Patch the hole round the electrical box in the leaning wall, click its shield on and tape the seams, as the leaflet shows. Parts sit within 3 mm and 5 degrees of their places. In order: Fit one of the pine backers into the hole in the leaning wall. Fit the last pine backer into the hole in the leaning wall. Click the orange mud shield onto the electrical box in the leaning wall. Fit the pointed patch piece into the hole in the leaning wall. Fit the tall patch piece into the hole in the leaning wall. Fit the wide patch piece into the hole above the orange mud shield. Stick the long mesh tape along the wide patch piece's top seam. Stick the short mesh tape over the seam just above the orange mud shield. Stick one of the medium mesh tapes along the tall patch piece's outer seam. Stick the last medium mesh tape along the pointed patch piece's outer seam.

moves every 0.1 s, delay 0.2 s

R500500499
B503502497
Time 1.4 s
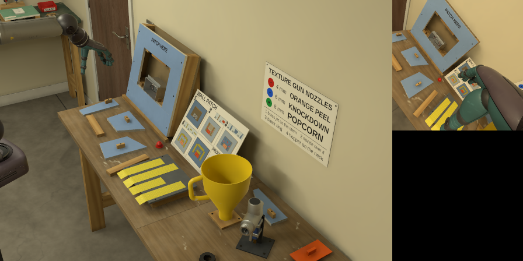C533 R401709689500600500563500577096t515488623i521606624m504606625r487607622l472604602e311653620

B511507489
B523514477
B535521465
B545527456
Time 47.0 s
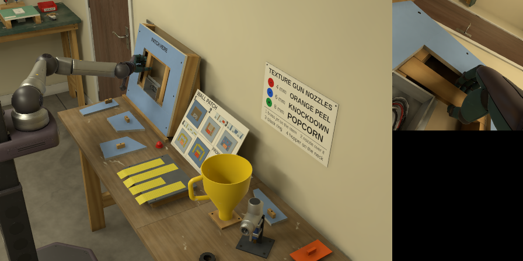C533 R439778840583526550448502585031t515523624i522569626m504569625r488569621l473565609e331741764

R514504507
R515504508
R517504509
R518505509
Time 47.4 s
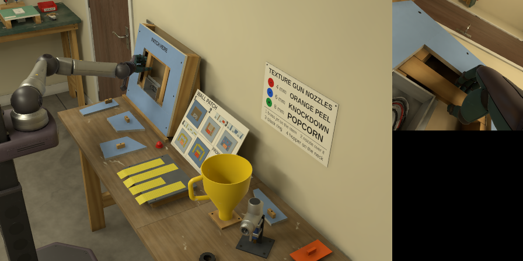C533 R439778841582525551447502585031t516523624i522569626m504569625r487569621l473564609e332742764

R518505509
R518505509
hold
hold
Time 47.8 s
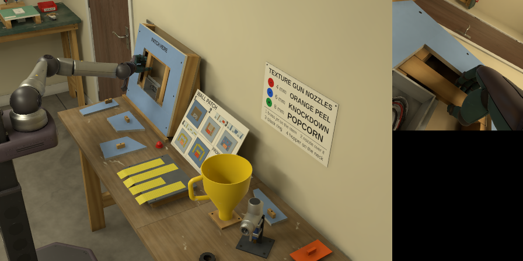C533 R439778841582525552446502584031t516523623i522568626m504568625r487568621l472564609e333742764

R512503505
R507501502
R502500499
R499499497t505549477i498472489m501486494r501494499
R499498497t501518496i499490498m500495499r500498500
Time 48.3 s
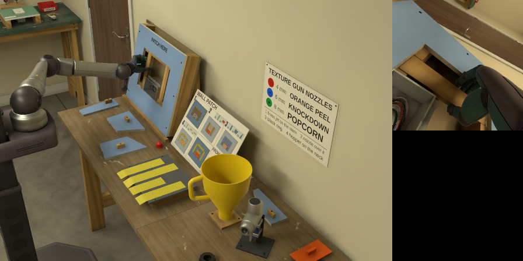C533 R439778841582525552446502584031t516522623i522568626m504568625r487568621l472564609e332742764

Rt500499500i500501500m500501500r500501500l500501500
Rt500497500i501503500m500503500r500503500l500503500
Rt500495499i501504499m500505499r500505499l500505500
Rt500491500i500508499m500510499r500510500l500513500
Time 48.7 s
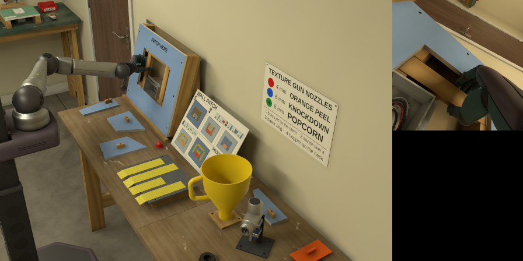C533 R439778840582526550447502585034t516521624i522571626m504569626r487570622l472564609e330741764

Rt500494500i499508499m500510498r500511500l500515500
Rt500498501m500509499r500506500l501514499
R496499501t500502501i499499500m500508499r500498500l500505499
R488497498l500499500
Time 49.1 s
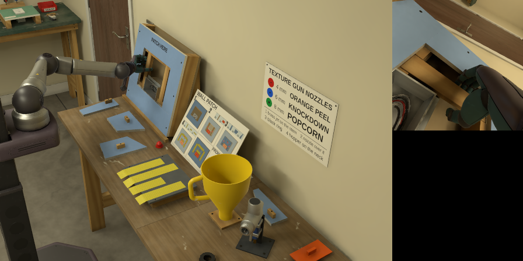C533 R440778839583526549449502586050t515514624i521580625m504577625r487582622l473580609e330740764

R479494493
R469487489500501500500i500497500m500506500e467494497
R464480487t499506500i500495500m500499501r500494500l500494500e461489495
R463470485500503500500t499511500i500489500m500490501r500490500l500495500
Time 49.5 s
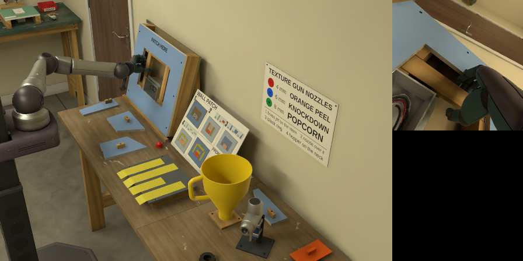C533 R435777838583526549449502586048t516516624i521577625m504581624r487578622l473579609e325739764

R464460484i500493500r500495500l500495500
R465449482t500504500m500489500r500495500l500495500
R467443480t500502500i500498500m500495500l500495500
R471444478500499500500t500499500i500500501m500501500e470458483
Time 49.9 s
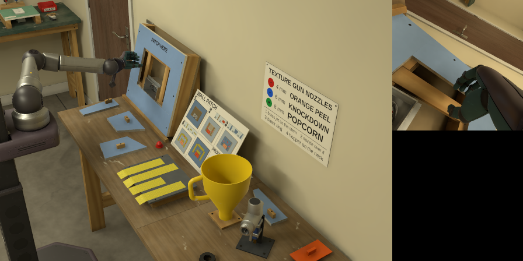C533 R425767834584526547451502587030t515526624i521569625m504572625r487570622l473574609e311731761

R476450478500498500500t501513497i500493499m500499499e477465484
R483462482t500501500i500499500m500499500
R488473487500498500500t501514496i500492498m500495499
R494484493t500494501i500502500m500498500
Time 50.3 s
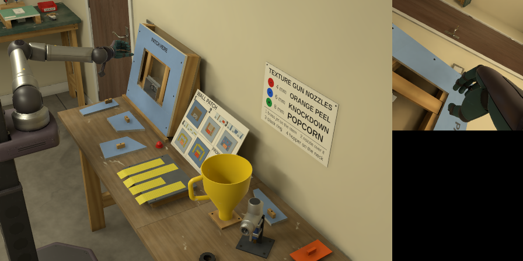C533 R415750828584526548450502587022t515531623i521566625m504569625r487568622l473570609e303718756

Rt500495501
Ri500504501m500501501
hold
hold
